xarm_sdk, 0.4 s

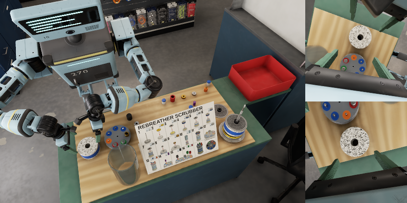R 456 -167 133, 1 24 -97, 100 -4 0, 106. L 464 -40 192, 2 -26 -97, -99 -10 0, 106. Base. Camera 1072 119 1084, -60 16 -78, 31 95 -5
right.set_servo_cartesian([456.3, -166.9, 132.8, -179.9, -14.1, 87.9])
right.set_gripper_position(816)
left.set_servo_cartesian([464.4, -39.9, 191.8, 179.9, -15.1, -84.1])
left.set_gripper_position(818)
base.move(0.0, 0.0, 0.0)

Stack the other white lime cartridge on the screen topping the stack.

right.set_servo_cartesian([456.4, -161.6, 108.3, -179.8, -14.1, 90.4])
left.set_servo_cartesian([459.6, -69.2, 113.9, 179.8, -13.9, -89.3])
base.move(0.1, 0.0, 0.0)
